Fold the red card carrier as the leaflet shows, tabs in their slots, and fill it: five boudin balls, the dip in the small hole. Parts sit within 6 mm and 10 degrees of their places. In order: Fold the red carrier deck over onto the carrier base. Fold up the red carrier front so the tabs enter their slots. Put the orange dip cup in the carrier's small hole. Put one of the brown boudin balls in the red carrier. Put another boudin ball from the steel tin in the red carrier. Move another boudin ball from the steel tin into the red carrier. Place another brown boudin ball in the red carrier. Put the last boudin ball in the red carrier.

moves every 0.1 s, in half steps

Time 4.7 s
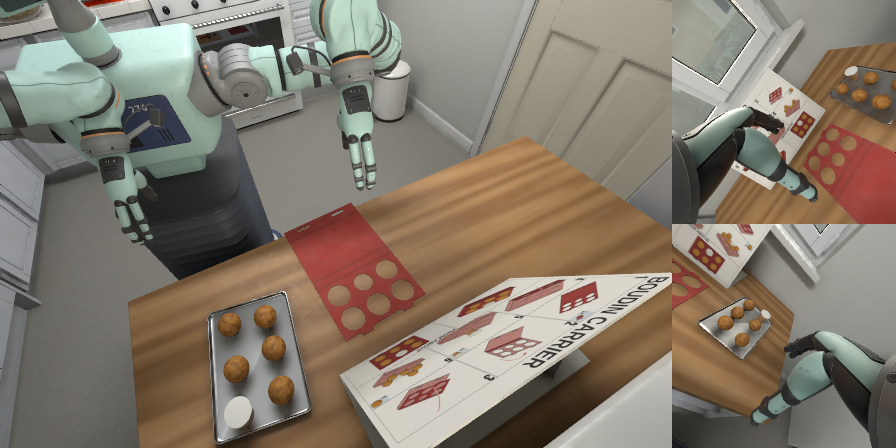C552 R413603334500600500524500403081t513490603i518589604m503590605e350537314 L504584343500600500476500597081t513510603i518411604m503411605e519578426

R499498501 L497496503
B499503502
B495511506
R499496504 B491522512
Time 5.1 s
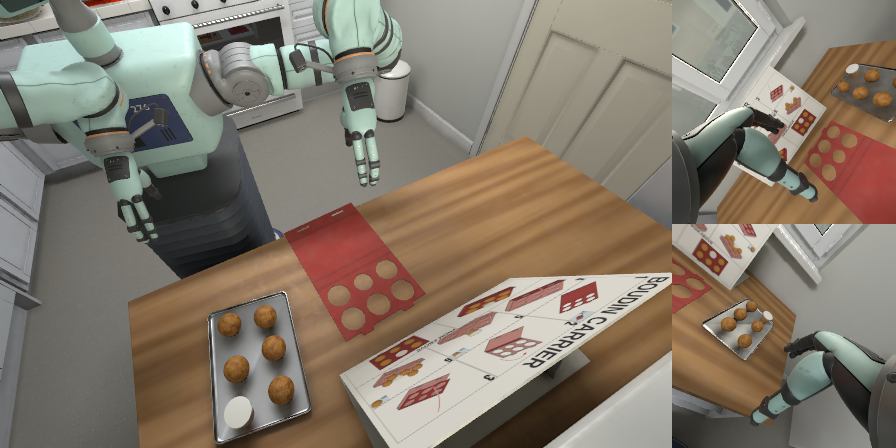C552 R416603335500600501526501403081t513490603i518589604m503590605e353537316 L506584346501600500475500597081t513510603i518411604m503411605e521578429

B487532518
B482541524
L507500507 B479548528
B477553531
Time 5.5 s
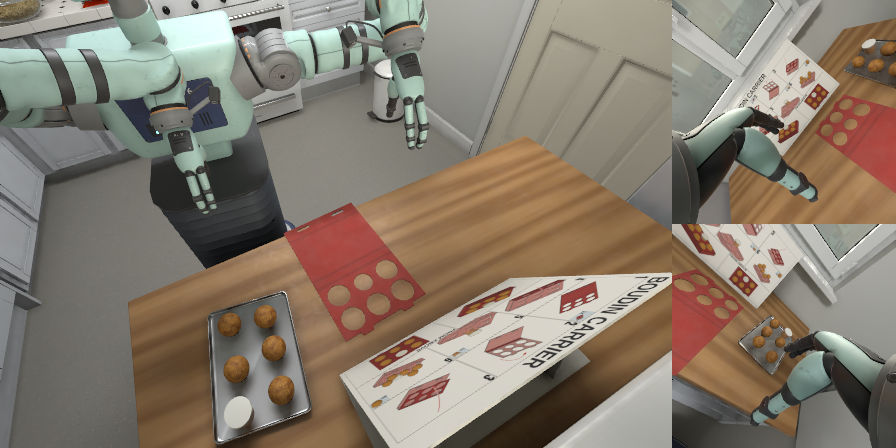C552 R439603352500600500533500406081t513490603i518589604m503590605e374537325 L528584369500600500467500595081t513510603i518411604m503411605e534578450

B474557533
B473559534
B474558534
B476555532
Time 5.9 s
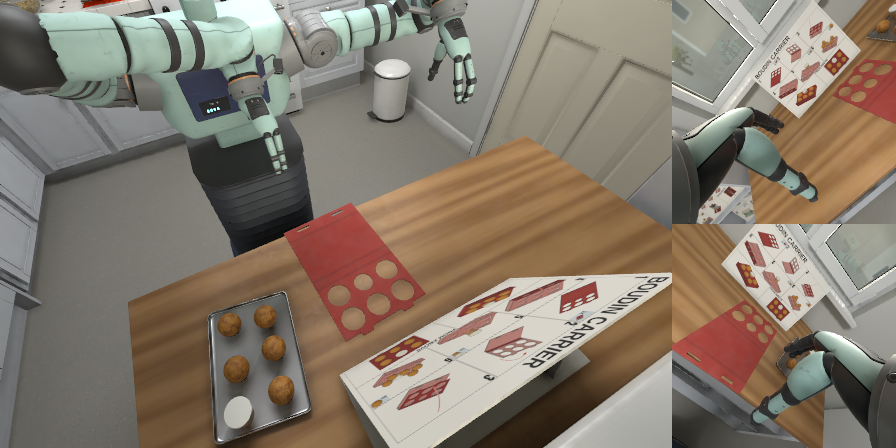C552 R467603376500600500542500409081t513490603i518589604m503590605e405537343 L554585403500600500458500591081t513510603i518411604m503411605e551578483

B478550529
B481544526
B485536521
B489527515
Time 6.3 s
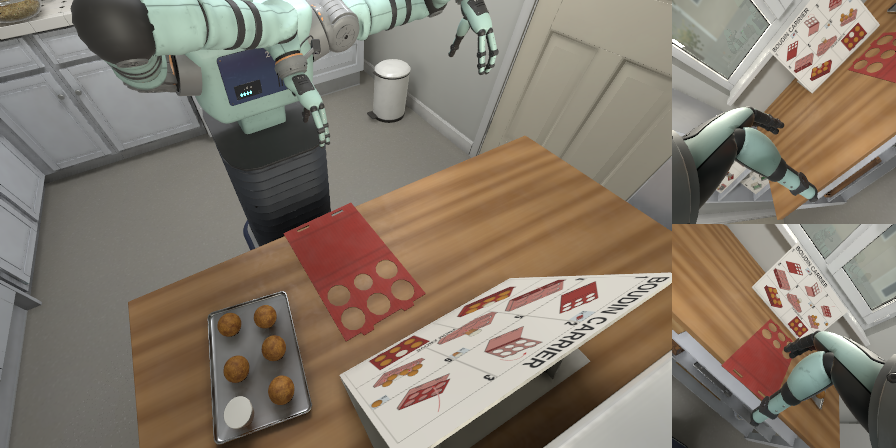C552 R485603395500600500549500413081t513490603i518589604m503590605e426537357 L570585427500600500451500587081t513510603i518411604m503411605e562577509

B493516509
hold
hold
hold
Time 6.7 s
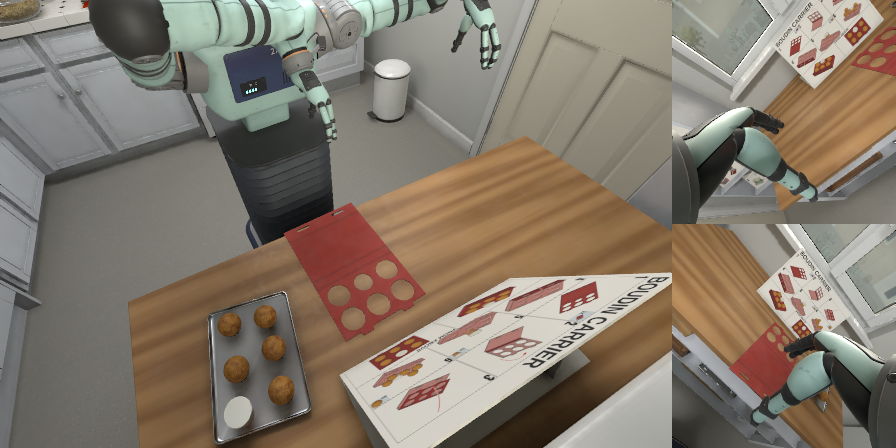C552 R486603396500600500550500413081t513490603i518589604m503590605e431537361 L571584430500600500450500587081t513510603i518411604m503411605e564577514

hold
hold
hold
hold
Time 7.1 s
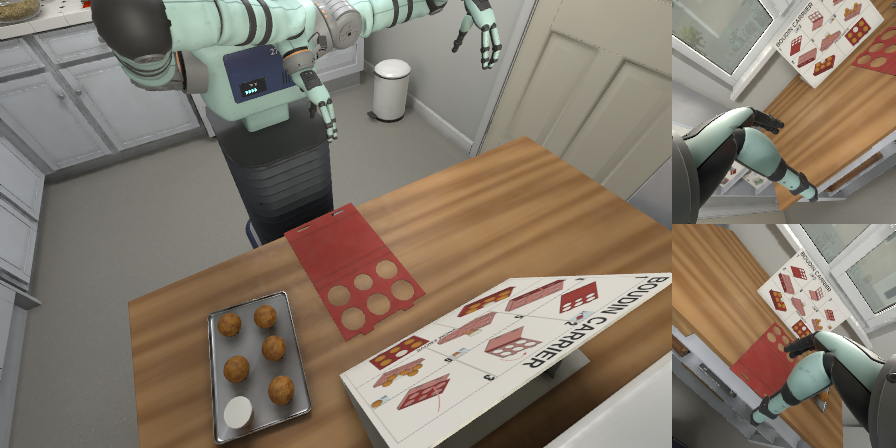C552 R487603397500600500550500413081t513490603i518589604m503590605e431537361 L572585431500600500450500587081t513510603i518411604m503411605e564578515

hold
hold
hold
hold
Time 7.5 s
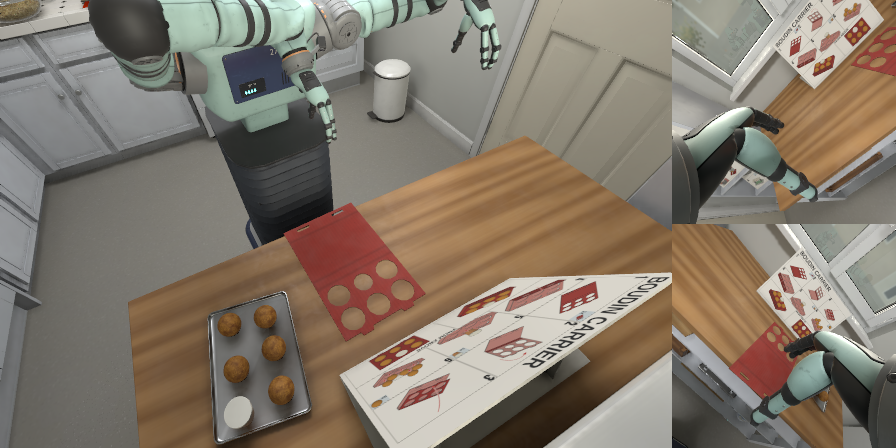C552 R487603397500600500550500413081t513490603i518589604m503590605e431537361 L572584430500600500450500587081t513510603i518411604m503411605e564578514

R499500507503500500500
R499508513513502501500e501512493
R499518521524506501500e503522489
R499524533537510499500e500534480
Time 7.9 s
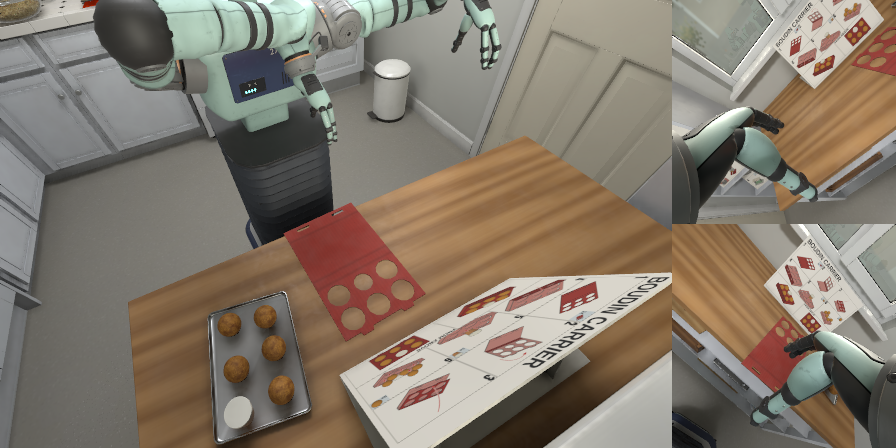C552 R487606401499599513547512413081t513490603i518589604m503590605e432539360 L572584430500600500450500587081t513510603i518411604m503411605e564578515

R502528547550514500500e501546476
R504528559561520503500e502554474
R506522575575528505500e499564472
R510510585588536506500e495574470
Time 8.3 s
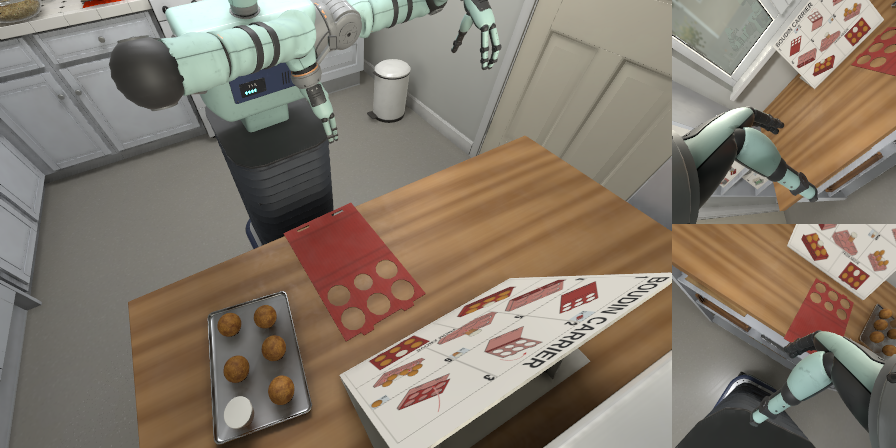C552 R489611417504581559531555423081t513490603i518589604m503590605e432551354 L572584430500600500450500587081t513510603i518411604m503411605e564578514

R518492589601546510500e491588469
R527470584611556517500e485598469
R541444567622566526500e478606474
R557422538632576535500e473614479
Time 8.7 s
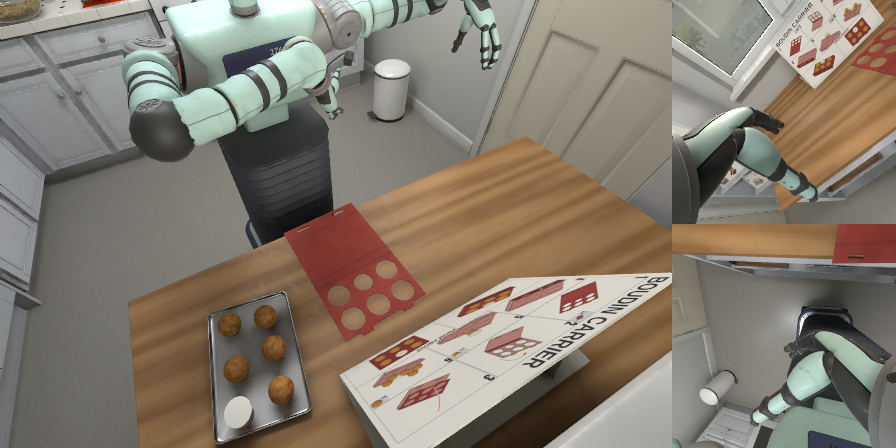C552 R498601435534513593495599488081t513490603i518589604m503590605e430570349 L572584430500600500450500587081t513510603i518411604m503411605e564578514

R575412497642584545500e466624487
R589416444650586555500e460628495
R596434387657588561500e455626507
R594468338661588566500e452618515
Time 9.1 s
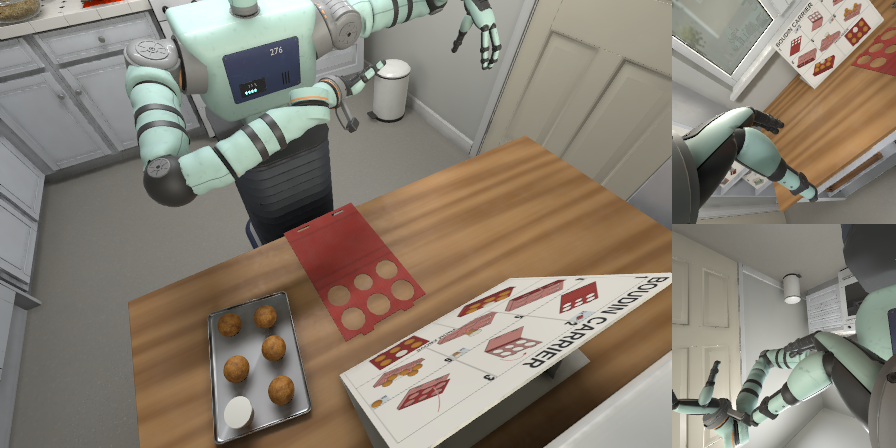C552 R521583416589464529488542590081t513490603i518589604m503590605e422595347 L572584430500600500450500587081t513510603i518411604m503411605e564578515

R580506303660584564500
R560540286653582560500
R538558290641580555500
R514562306630578547500
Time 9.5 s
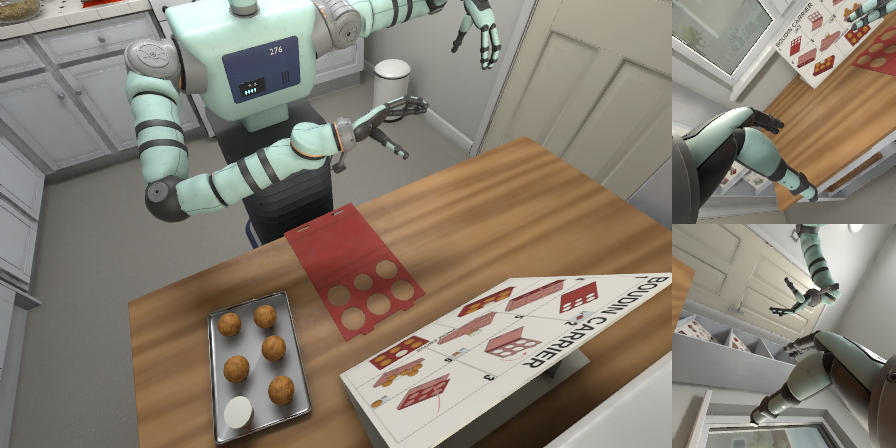C552 R533595368588520456547446570081t513490603i518589604m503590605e414609350 L572584430500600500450500587081t513510603i518411604m503411605e564578515

R493558330617576543500e498494496
R476550358604574539500e505474489
R461538385591572535500e510462487
R450530411581568531500e511458488
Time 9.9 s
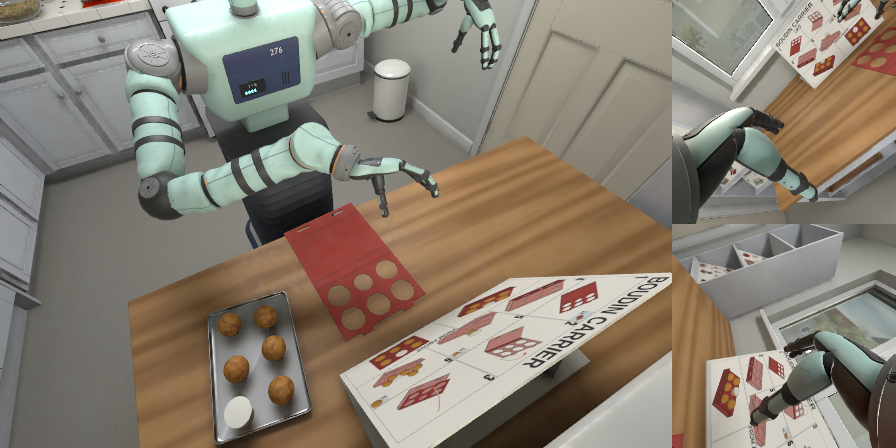C552 R526607339549576457580441486081t513490603i518589604m503590605e414604348 L572584430500600500450500587081t513510603i518411604m503411605e564578515

R442522433573564531500e511458488
R437514453563558530500e511458488
R436506469553552528500e508460491
R437498479545546529500
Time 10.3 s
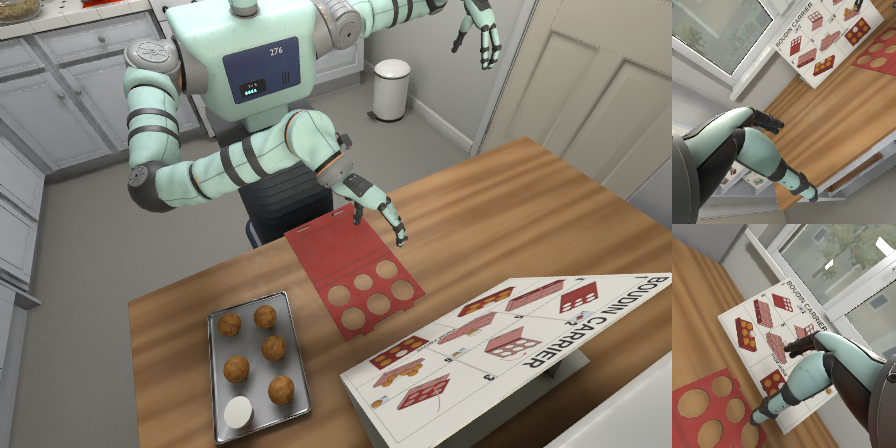C552 R512612330517597484571476434081t513490603i518589604m503590605e415596346 L572584430500600500450500587081t513510603i518411604m503411605e564578515

R442492489536538526500
R449486496529532522500
R455484498523526519500
R462482499519520518500e507480498
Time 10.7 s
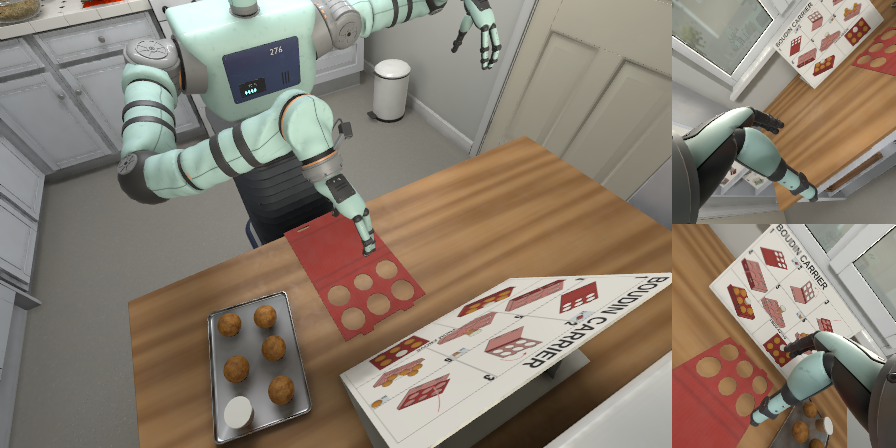C552 R501611330500600503556502417081t513490603i518589604m503590605e416589344 L572584430500600500450500587081t513510603i518411604m503411605e564578515

R470484499514516514500e510488501
R479486502509512508500e506490500
R484490502503506506500
R492494500502502504500
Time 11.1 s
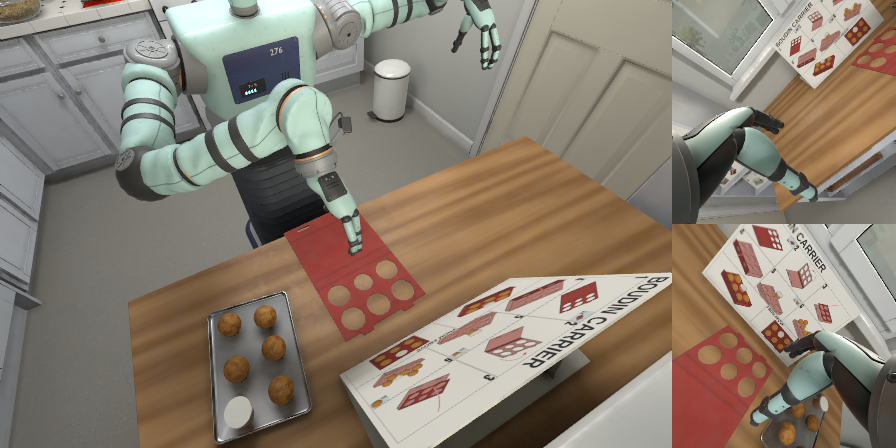C552 R497609330495599509550510414081t513490603i518589604m503590605e416587344 L572584430500600500450500587081t513510603i518411604m503411605e564578515

hold
hold
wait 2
R497496503
R494494503
